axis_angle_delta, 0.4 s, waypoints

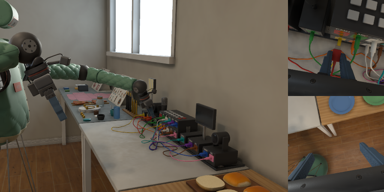R 394 -525 352, 41 8 -91, 20 -98 0, 110. L 858 343 118, 41 9 -91, 20 -98 0, 19. Base. Camera 498 -1392 549, 17 97 -17, 99 -17 2

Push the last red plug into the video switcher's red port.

right position: 0.1 0.0 0.0; rotation: -0.16 0.99 0.05 0.1
left position: 1.2 0.2 0.0; rotation: 0.19 0.77 -0.61 0.1; gripper: 0.0
base: 0.0 0.0 0.0
